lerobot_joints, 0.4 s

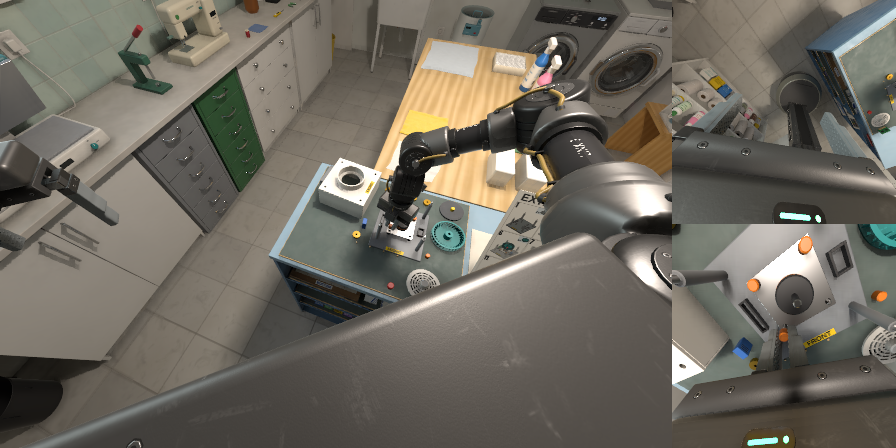R joints 79 45 -116 103 -59 -15 25, 446 -337 70, 0 0 -100, -87 -50 0, 13. L joints -47 137 72 128 -81 32 172, 411 280 453, 0 0 -100, 0 -100 0, 110. Torso joints 942. Base. Head -20 58. Camera 115 -23 743, 50 -18 -85, -34 -94 0
{"right_j1.pos": 78.9, "right_j2.pos": 45.4, "right_j3.pos": -115.6, "right_j4.pos": 102.5, "right_j5.pos": -58.6, "right_j6.pos": -14.6, "right_j7.pos": 24.8, "right_grip.pos": 12, "left_j1.pos": -47.4, "left_j2.pos": 137.1, "left_j3.pos": 72.4, "left_j4.pos": 127.7, "left_j5.pos": -81.1, "left_j6.pos": 31.7, "left_j7.pos": 172.5, "left_grip.pos": 100, "t1.pos": 941.5, "forward.pos": 0.0, "left.pos": 0.0, "turn_left.pos": 0.0, "pan.pos": -19.9, "tilt.pos": 58.0}

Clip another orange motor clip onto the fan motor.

{"right_j1.pos": 77.9, "right_j2.pos": 45.3, "right_j3.pos": -115.7, "right_j4.pos": 101.4, "right_j5.pos": -57.6, "right_j6.pos": -14.9, "right_j7.pos": 23.8, "right_grip.pos": 0, "left_j1.pos": -47.4, "left_j2.pos": 137.1, "left_j3.pos": 72.4, "left_j4.pos": 127.7, "left_j5.pos": -81.1, "left_j6.pos": 31.7, "left_j7.pos": 172.5, "left_grip.pos": 100, "t1.pos": 941.5, "forward.pos": 0.0, "left.pos": 0.0, "turn_left.pos": 0.0, "pan.pos": -19.8, "tilt.pos": 58.0}
